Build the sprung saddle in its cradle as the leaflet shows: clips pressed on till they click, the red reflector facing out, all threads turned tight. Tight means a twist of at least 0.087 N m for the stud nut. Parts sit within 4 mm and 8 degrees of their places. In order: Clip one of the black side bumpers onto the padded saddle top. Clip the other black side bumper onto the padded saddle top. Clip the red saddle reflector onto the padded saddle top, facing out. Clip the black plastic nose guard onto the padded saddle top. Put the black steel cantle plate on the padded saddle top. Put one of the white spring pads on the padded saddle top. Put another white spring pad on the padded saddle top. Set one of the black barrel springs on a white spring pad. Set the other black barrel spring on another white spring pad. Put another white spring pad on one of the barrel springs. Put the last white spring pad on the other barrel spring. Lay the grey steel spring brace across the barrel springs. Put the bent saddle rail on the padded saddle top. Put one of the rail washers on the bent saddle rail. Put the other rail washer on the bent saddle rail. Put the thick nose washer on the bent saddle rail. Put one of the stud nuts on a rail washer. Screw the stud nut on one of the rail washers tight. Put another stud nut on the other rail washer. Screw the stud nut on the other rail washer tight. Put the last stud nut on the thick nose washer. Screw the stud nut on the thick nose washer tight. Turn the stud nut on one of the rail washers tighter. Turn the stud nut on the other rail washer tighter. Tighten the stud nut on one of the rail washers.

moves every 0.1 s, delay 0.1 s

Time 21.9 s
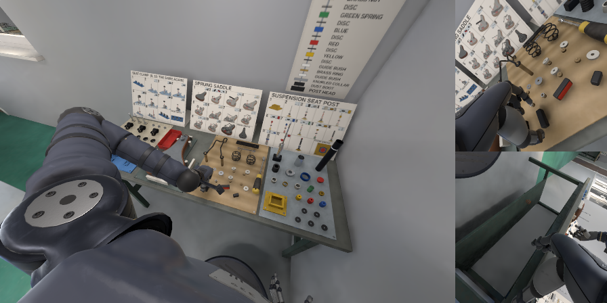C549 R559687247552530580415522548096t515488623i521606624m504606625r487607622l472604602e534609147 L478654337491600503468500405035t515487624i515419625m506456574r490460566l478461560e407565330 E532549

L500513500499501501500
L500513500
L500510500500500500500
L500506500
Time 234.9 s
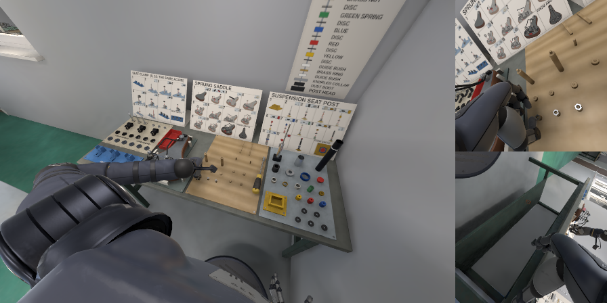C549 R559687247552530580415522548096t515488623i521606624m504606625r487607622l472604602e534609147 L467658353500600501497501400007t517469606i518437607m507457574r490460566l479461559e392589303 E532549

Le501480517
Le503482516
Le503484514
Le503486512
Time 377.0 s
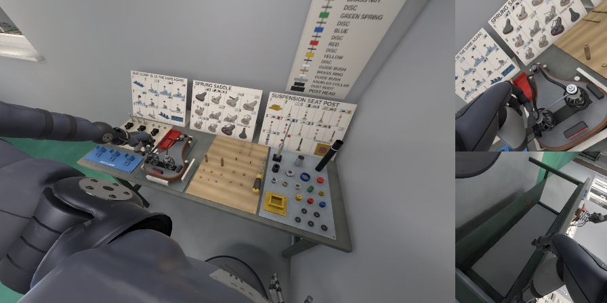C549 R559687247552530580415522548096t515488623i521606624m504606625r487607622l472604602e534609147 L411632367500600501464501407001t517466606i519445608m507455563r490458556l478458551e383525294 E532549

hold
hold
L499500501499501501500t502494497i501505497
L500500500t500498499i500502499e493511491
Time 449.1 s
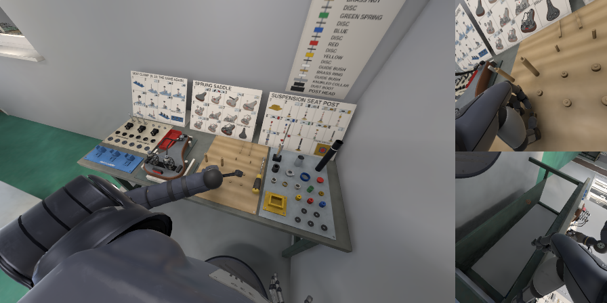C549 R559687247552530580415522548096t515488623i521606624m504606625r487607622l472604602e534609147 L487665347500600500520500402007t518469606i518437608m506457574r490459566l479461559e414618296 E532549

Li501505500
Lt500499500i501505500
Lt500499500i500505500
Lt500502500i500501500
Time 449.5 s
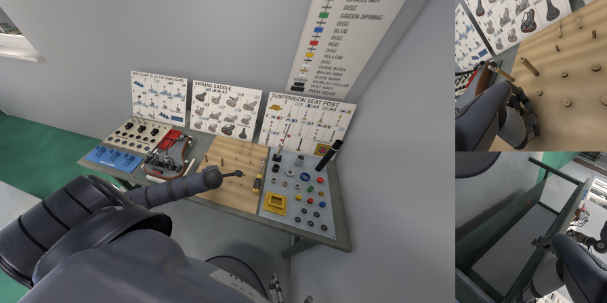C549 R559687247552530580415522548096t515488623i521606624m504606625r487607622l472604602e534609147 L487665347500600500520500402000t518465607i519444608m506457574r490459566l479461559e414617296 E532549

Lt500499498i500502498m500500499r500500499l500500499
Lt501497497i501503497m500500497r500500497l501500497
Lt501495498i501505498
Lm500500497r500500497
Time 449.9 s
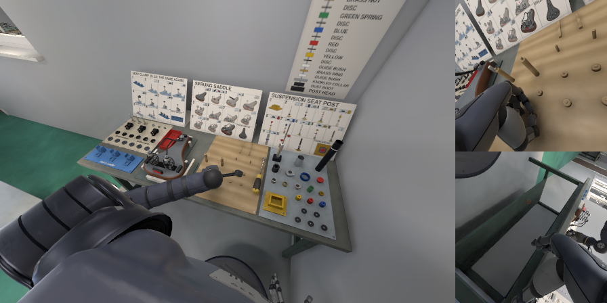C549 R559687247552530580415522548096t515488623i521606624m504606625r487607622l472604602e534609147 L487665347500600500520500402000t518465606i519444607m506457572r490459564l479461558e414617296 E532549

Lt500495498m500500497r500500497l501499497
Lm500500497
Lm500500497r500500497
L500496500m500500497r500500497l500500498
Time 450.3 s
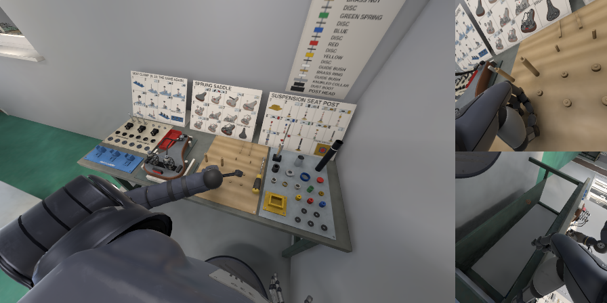C549 R559687247552530580415522548096t515488623i521606624m504606625r487607622l472604602e534609147 L487665347500600500520500402000t518465606i519445608m506457569r490459561l479460555e414617296 E532549

L500492500
L499486502500499500500m500500497r500499497l500500498
L497482505500498500500
L492479513500497500500
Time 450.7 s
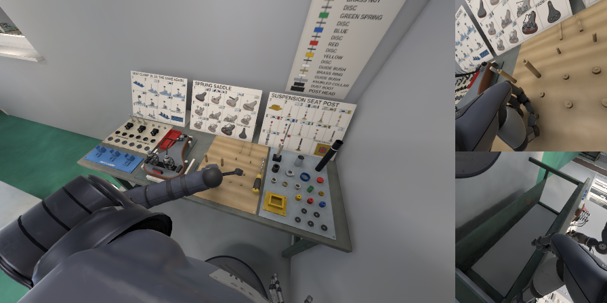C549 R559687247552530580415522548096t515488623i521606624m504606625r487607622l472604602e534609147 L486660347500600500521500402000t518465606i519445608m506457565r490459557l479460552e414617297 E532549

L486478521500495500500i501505497m500499498r499499499l500499499
L480478530500493500500
L476480536500491501500
L474482539500490501500
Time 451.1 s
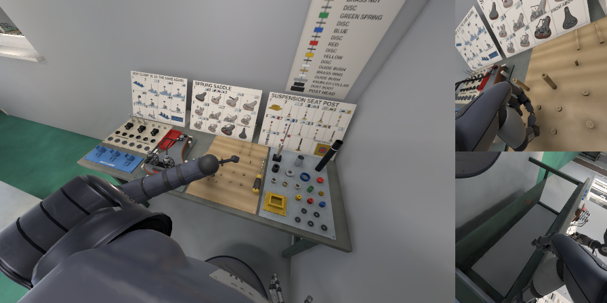C549 R559687247552530580415522548096t515488623i521606624m504606625r487607622l472604602e534609147 L480651357500600500529500404000t517465606i519445608m506456563r490458556l479459551e413613302 E532549

L472484539500489500500m500499500r500499499l500499500e496488514
L471486540500489500500e496488514
L470488540500489500500e499489513
L470490539501488500500e501491512
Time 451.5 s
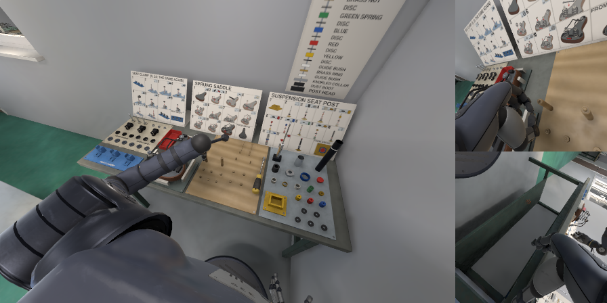C549 R559687247552530580415522548096t515488623i521606624m504606625r487607622l472604602e534609147 L468645374500600500544500410001t517465606i519445608m506455563r490457556l478458551e412608308 E532549

L468491538501488500500
L467492537500489500500
L466493537500489500500
L465496536501490501500
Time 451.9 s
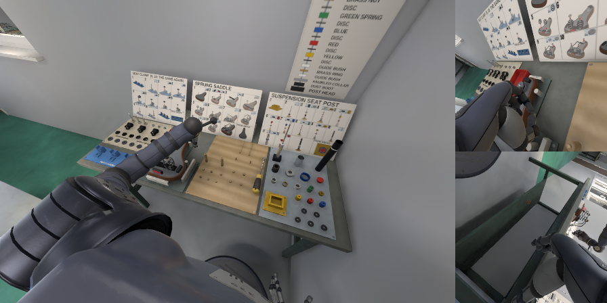C549 R559687247552530580415522548096t515488623i521606624m504606625r487607622l472604602e534609147 L454641391501600499559499419001t517465606i519445608m506455563r490457556l478458551e413605313 E532549

L465499534501491501500
L469501529501493500500
L474504523501494500500
L481508515501496501500
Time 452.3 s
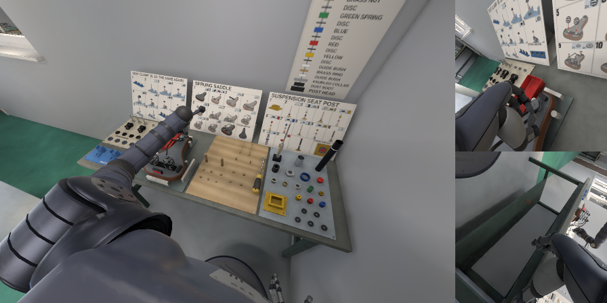C549 R559687247552530580415522548096t515488623i521606624m504606625r487607622l472604602e534609147 L441641403501600500567499426001t517465606i519445608m506455563r490457556l478458551e415602317 E532549

L489510509500497501500
L496508504
hold
L500500500501500500500
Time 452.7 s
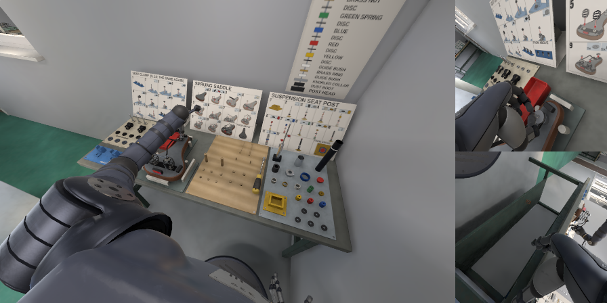C549 R559687247552530580415522547096t515488623i521606624m504606625r487607622l472604602e534609147 L436644408500600499571500429001t517465606i519445608m506455563r490457556l478458551e416602318 E532549

hold
hold
L501500500
L502501500
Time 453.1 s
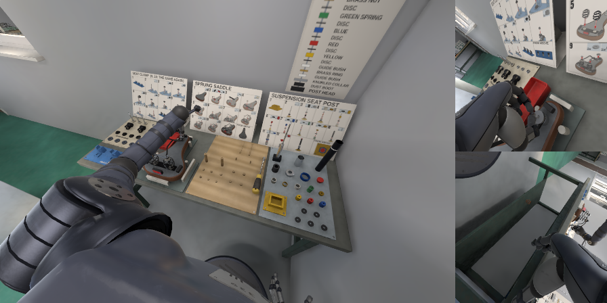C549 R559687247552530580415522548096t515488623i521606624m504606625r487607622l472604602e534609147 L436644408500600500571500429001t517465606i519445608m506455563r490457556l478458551e416602318 E532549

L502503499
L501505499
L500506500
L500506500500504500500e495498498
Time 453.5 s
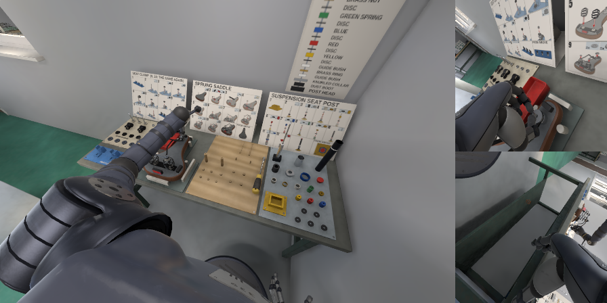C549 R559687247552530580415522548096t515488623i521606624m504606625r487607622l472604602e534609147 L436646408500600500571500429001t517465606i519445608m506455563r490457556l478458551e417603318 E532549

L500503500500519500500e481492492
L500501501500535500500
L500501501500544500500
L500501501500547500500
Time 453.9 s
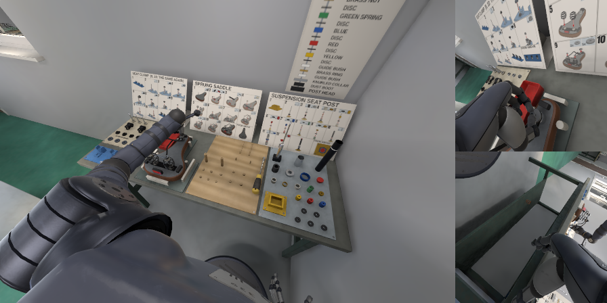C549 R559688247552530580415522548096t515488623i521606624m504606625r487607622l472604602e534609147 L436647409500600500542500409001t518465606i519445608m506455563r490457556l478458551e406598314 E532549

L500501501500545500500
L500501500500542500500
L501501500500540499500e488478503
L501501500500538499500
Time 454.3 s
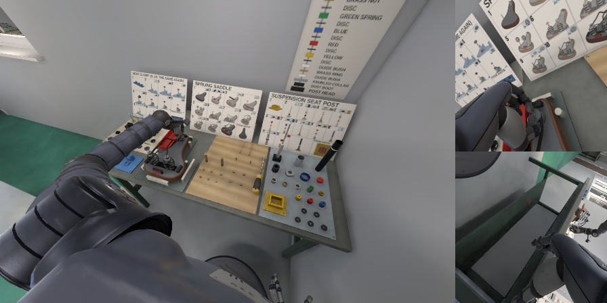C549 R559687247552530580415522548096t515488623i521606624m504606625r487607622l472604602e534609147 L437647409500600500479500402001t518465606i519445608m506455563r490457556l478458551e398588313 E532549

L500501500501537500500
L500501500501537500500
L500501500500538500500t501496499
L500501500500540500500
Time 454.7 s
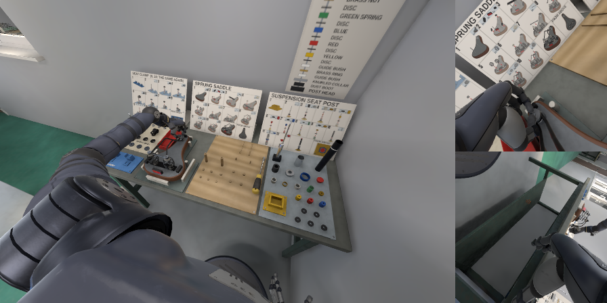C549 R559687247552530580415522548096t515488623i521606624m504606625r487607622l472604602e534609147 L437647409500600501436500423001t518465606i519445608m506455563r490457556l478458551e401588316 E532549

L500501500500542500500
L501501500500536500500
L501501499500520500500
hold
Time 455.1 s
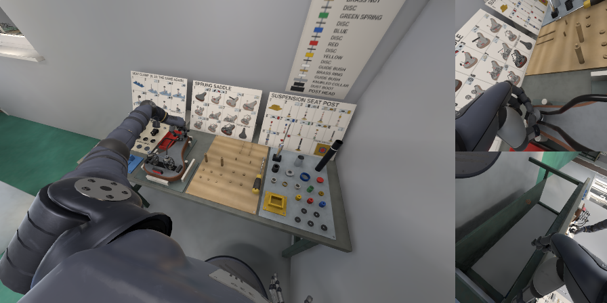C549 R559687247552530580415522548096t515488623i521606624m504606625r487607622l472604602e534609147 L437647409501600501404501473001t518466607i519445608m506455563r490457556l478458551e416588328 E532549

L500501499
hold
hold
hold
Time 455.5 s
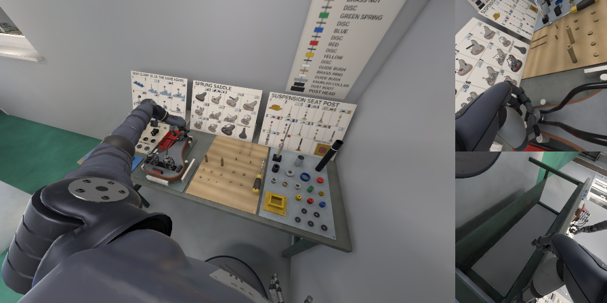C549 R559687247552530580415522548096t515488623i521606624m504606625r487607622l472604602e534609147 L437647409501600501403501475001t518466607i519445608m506455563r490457556l478458551e417588329 E532549

hold
hold
hold
hold
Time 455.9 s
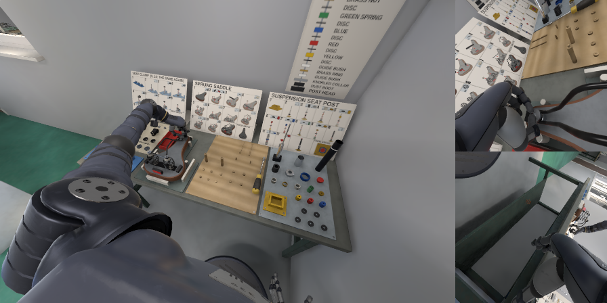C549 R559687247552530580415522548096t515488623i521606624m504606625r487607622l472604602e534609147 L437647409500600501403501475001t518466607i519445608m506455563r490457556l478458551e416588329 E532549

hold
hold
hold
hold
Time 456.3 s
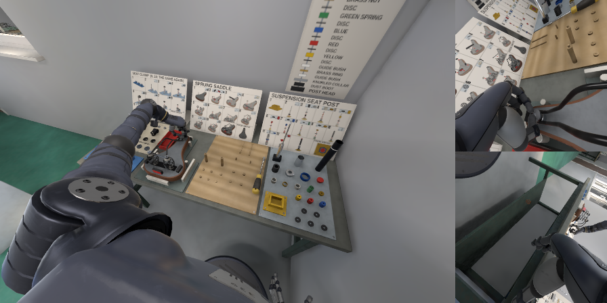C549 R559687247552530580415522548096t515488623i521606624m504606625r487607622l472604602e534609147 L437647409500600501403501475001t518466607i519445608m506455563r490457556l478458551e416588329 E532549

hold
hold
hold
hold
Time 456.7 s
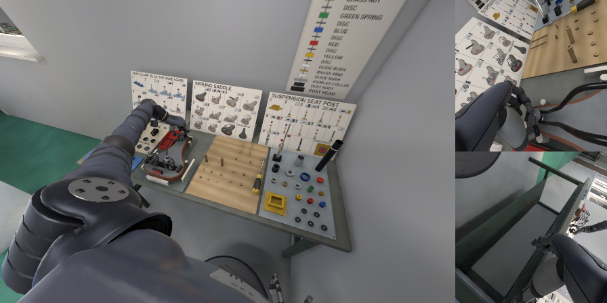C549 R559687247552530580415522548096t515488623i521606624m504606625r487607622l472604602e534609147 L437647409500600501403501475001t518466607i519445608m506455563r490457556l478458551e416588329 E532549

hold
hold
hold
hold
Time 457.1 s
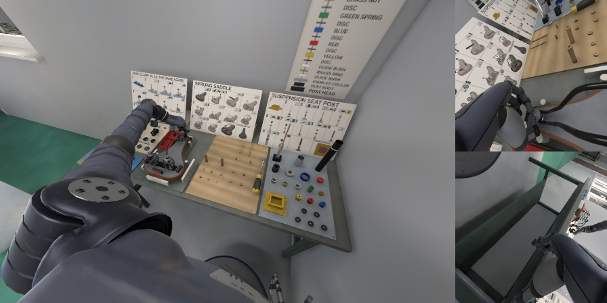C549 R559687247552530580415522548096t515488623i521606624m504606625r487607622l472604602e534609147 L437647409500600501403501475001t518466607i519445608m506455563r490457556l478458551e416588329 E532549

hold
hold
hold
Li500503498
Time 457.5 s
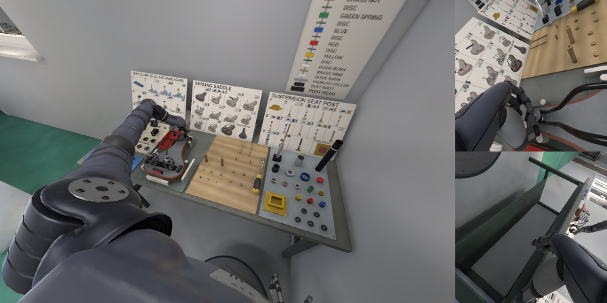C549 R559687247552530580415522548096t515488623i521606624m504606625r487607622l472604602e534609147 L437647409500600501403501475001t518466607i519445608m506455563r490457556l478458551e416588329 E532549

L500501500500498500500t500499499i500501499
L499501500499484500500t500501500i500499500
L498500501500467500500t500503500i500498500
L498500500500459500500t500504501i500497500
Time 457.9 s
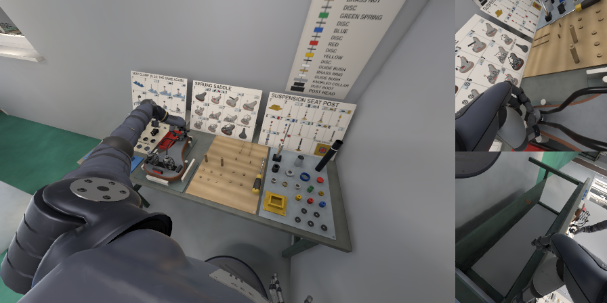C549 R559687247552530580415522548096t515488623i521606624m504606625r487607622l472604602e534609147 L437647409500600500409500460001t518466606i519444608m506455563r490457556l478458551e409590323 E532549

L499498499500459500500t500503500
L500498500501461499500t500499500i500498500
L501499500501462499500i500498500m500500501r500500501e487503483
L501500499500461499500i499498500m500501505r500501502l500501501e501523484
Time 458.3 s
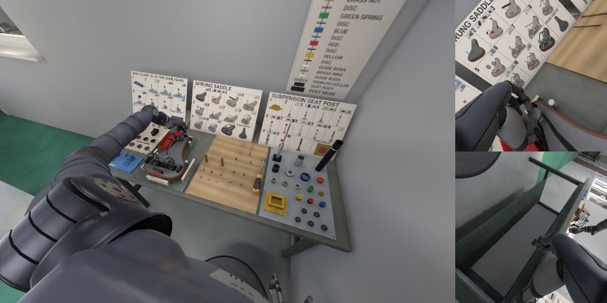C549 R559687247552530580415522547096t515488623i521606624m504606625r487607622l472604602e534609147 L436647409500600500441500419006t518469607i519442608m506455563r490457556l478458551e400587315 E532549

L500500499500459500500m500502507r500502506l501502505e510529488
L499500500500455500500i499499500m500502508r500501504l500502504
L499500500500449500500m500500506r500501503l501502504
L499501499500446500500t500495500i501505500m500500505r500501506l500501505
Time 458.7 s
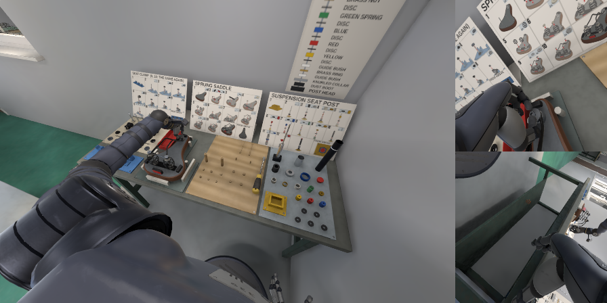C549 R559687247552530580415522547096t515488623i521606624m504606625r487607622l472604602e534609147 L436647409501600500507500400004t518467607i518439608m506457571r490459561l478460555e406600311 E532549

L500501499500445500500
L501500499500455501500
L501501500499475501500t500501499i500505500r500500501
L500501501499502501500i499501500
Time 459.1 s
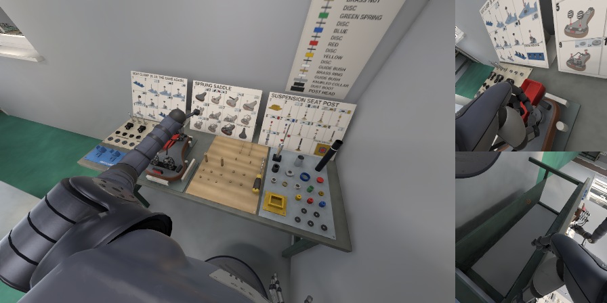C549 R559687247552530580415522548096t515488623i521606624m504606625r487607622l472604602e534609147 L436647408501600502569501428000t517465608i519444608m506457575r490460566l478461560e419607316 E532549

L499502501499530501500t501498497i500503498m500500499r500500499l501500499
L500501500499548500500t501494497i501504497m500500497r500500497l501499498
L500500500499555500500t501491496i501506496l501499497
L501500501500553500500m500500497r500500497
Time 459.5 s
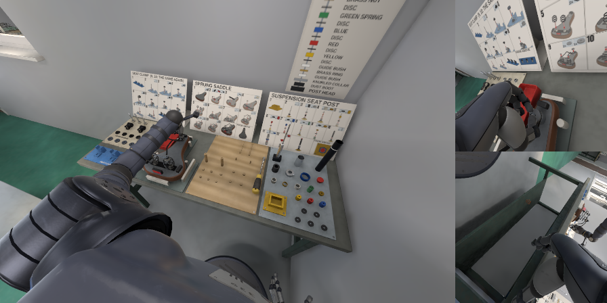C549 R559687247552530580415522548096t515488623i521606624m504606625r487607622l472604602e534609147 L436647409500600500529500404000t518466606i519444608m507457573r490460564l479461558e407601311 E532549

L501500501501546500500i502508495m500500497r500500497l501500498
L501500500501541500500m500500497r500500497l500500498e486478504
L501500500500539500500m500500497r500500497l500500498
L500500501499539500500m500500497r500500497l500500498
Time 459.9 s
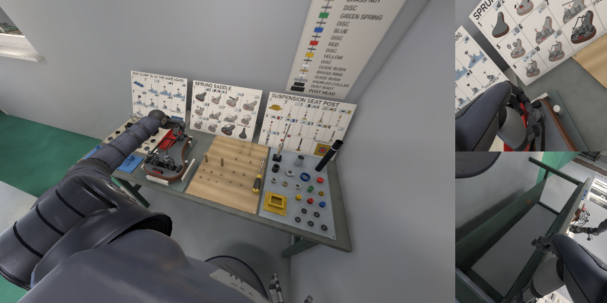C549 R559687247552530580415522547096t515488623i521606624m504606625r487607622l472604602e534609147 L437647409499600501463500407000t517465606i520444608m507457569r490460561l479460555e401592312 E532549

L500501501500539499500
L501501500500539499500m500500497r500499497l500499498
L501501500500542500500
L501501500500543500500t501493497i500507497m500500498
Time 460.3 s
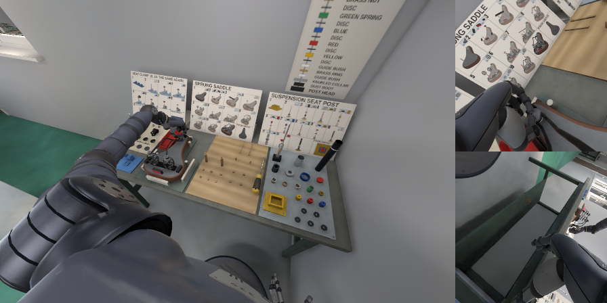C549 R559687247552530580415522548096t515488623i521606624m504606625r487607622l472604602e534609147 L437647409500600501418500442000t517465606i520445607m507457566r490460558l479460553e410592322 E532549

L502500500500531499500t500497499i500503499m500500501r500500501
Lt500501500i500499500r500501501l500501501
L499501500499490500500t500502500i501498500
L498500500499470501500t500503500i501497500
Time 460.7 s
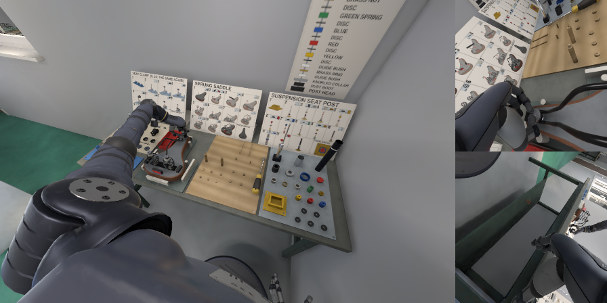C549 R559687247552530580415522548096t515488623i521606624m504606625r487607622l472604602e534609147 L437647409501600501403501474000t518466606i519445608m507457566r490460558l478460553e417589329 E532549

L498499499500459500500i500497500
L500498499501457499500t500499500e469507467
L502498499501457499500t500499500i500498500m500500501r500500501l501500501e485516472
L501499500500456499500i499498500m500500504r500500502e500526477
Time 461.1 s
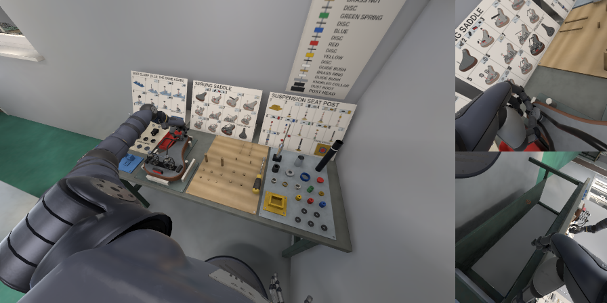C549 R559687247552530580415522547096t515488623i521606624m504606625r487607622l472604602e535609147 L437647409500600500435500424003t517468606i520442607m507457566r490460558l478460553e404595314 E532549

L499500500500455499500m500500506r500499505l500500502
L498500500500454500500m500500506e510520491
L499500499500450500500i499499500r500500504l500500502
L499501499499445500500t500497500i500503500m500500502r500500504l501501504
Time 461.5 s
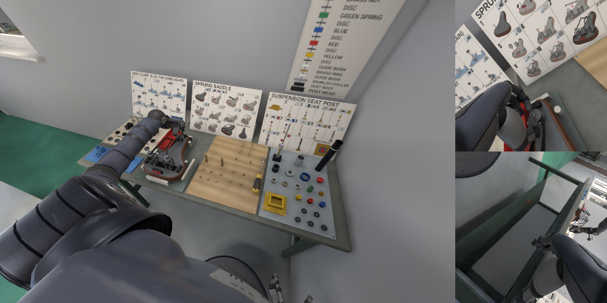C549 R559687247552530580415522548096t515488623i521606624m504606625r487607622l472604602e534609147 L436647409501600501496501400004t517467606i519440607m507457573r490459563l478460555e408604309 E532549

L500501499499444500500t500495500i500504500
L501501499499447501500l500500503
L501501499500465501500t500501500i500505501
Li500504500
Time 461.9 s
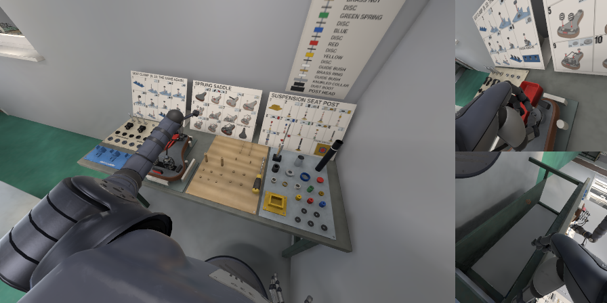C549 R559687247552530580415522548096t515488623i521606624m504606625r487607622l472604602e534609147 L436647408501600501567500425000t517465607i519443608m507457574r490460566l479461559e423611314 E532549

L499502501499517501500t501501499i500500499
L500502501498542501500t501497498i501502498r500500499l500500499
L500501500499554501500m500500498r500500497l500500498
L501500500500557500500t500495498i501504499m500500497l501500497
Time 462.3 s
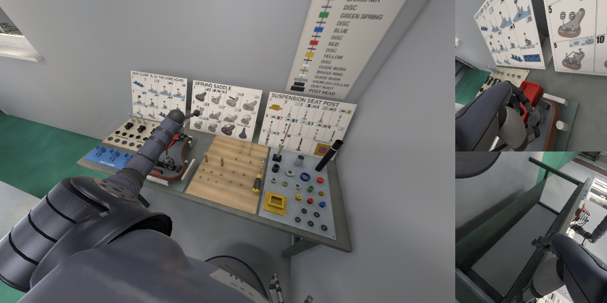C549 R559687247552530580415522548096t515488623i521606624m504606625r487607622l472604602e534609147 L436647409500600500538500407001t518466606i519444607m507457574r490460566l478461559e413607310 E532549

L501500501500553500500t500495498i501505498m500500497r500500497
L501500501500548500500t500494498i501506497m500500497r500500497l501499498
L501501501500545499500t500493497i501507496m500500497l500500498
L501501500500544499500m500500497r499500497l500500498
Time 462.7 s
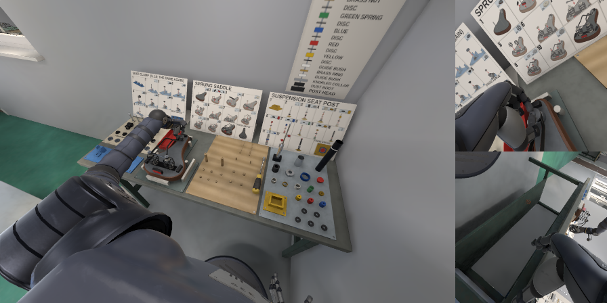C549 R559687247552530580415522547096t515488623i521606624m504606625r487607622l472604602e534609147 L436647409499600500464500407000t518466606i519444608m507457570r491460562l479460556e405598312 E532549

L501501500501543500500t501492497i501508496m500500497r499500497l500500498
L501501501500543500500
L501501501500544500500t501492496i501508495m500500497r500499497l500499498
L502501500500541499500
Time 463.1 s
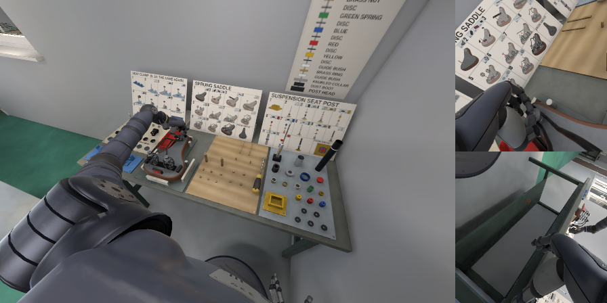C549 R559687248552530580415522548096t515488623i521606624m504606625r487607622l472604602e534609147 L437647409499600500416500446000t518465607i520444608m507457567r490460559l479460554e413594323 E532549

L502501500500526499500
L501500500t500492496m500499498r500499498l500499498
L500500500500503500500
hold
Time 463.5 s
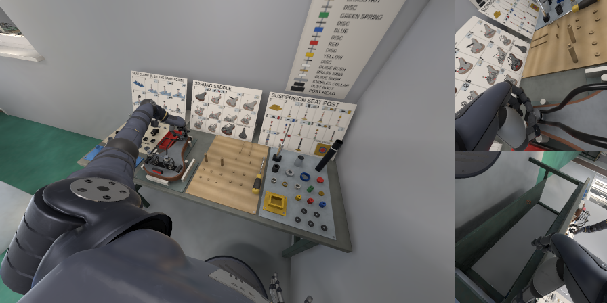C549 R559687247552530580415522548096t515488623i521606624m504606625r487607622l472604602e534609147 L437647409500600501404500474001t518466606i519444608m507456564r490459557l478459552e419590329 E532549

Lm500499499r500498499
hold
hold
hold
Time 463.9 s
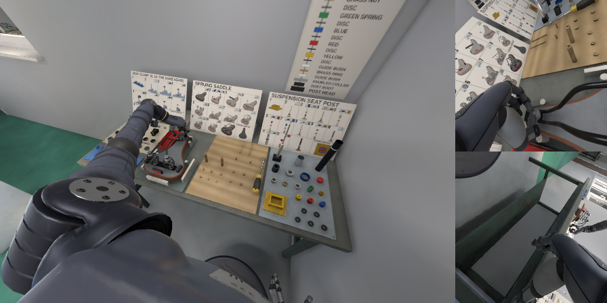C549 R559687247552530580415522548096t515488623i521606624m504606625r487607622l472604602e534609147 L437647409500600501403500475001t518466606i519444608m507455563r490457556l478459551e419590329 E532549

hold
hold
hold
hold
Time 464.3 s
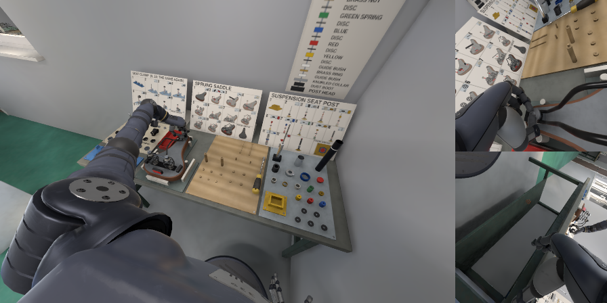C549 R559687247552530580415522548096t515488623i521606624m504606625r487607622l472604602e534609147 L437647409500600501403500475001t518466606i519444608m507455563r490457556l478459551e419590329 E532549

hold
hold
hold
hold
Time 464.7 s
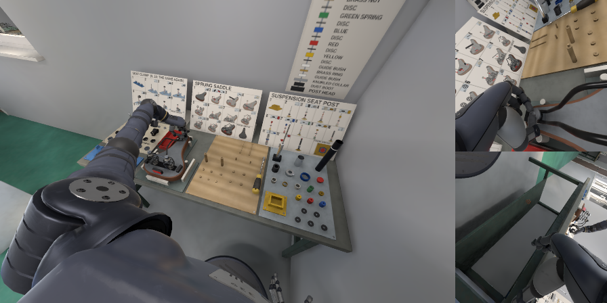C549 R559687247552530580415522548096t515488623i521606624m504606625r487607622l472604602e534609147 L437647409500600501403500475001t518466606i519444608m507455563r490457556l478459551e419590329 E532549

hold
hold
hold
hold
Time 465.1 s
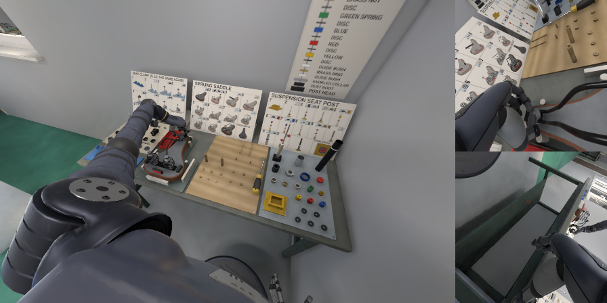C549 R559687247552530580415522548096t515488623i521606624m504606625r487607622l472604602e534609147 L437647409500600501403500475001t518466606i519444608m507455563r490457556l478459551e419590329 E532549

hold
hold
hold
hold
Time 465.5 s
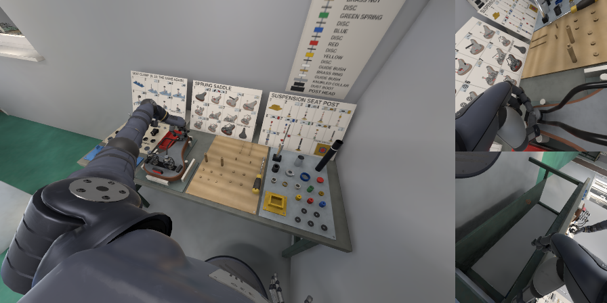C549 R559687247552530580415522548096t515488623i521606624m504606625r487607622l472604602e534609147 L437647409500600501403500475001t518466606i519444608m507455563r490457556l478459551e419590329 E532549

hold
hold
hold
Lt500495498i501506497
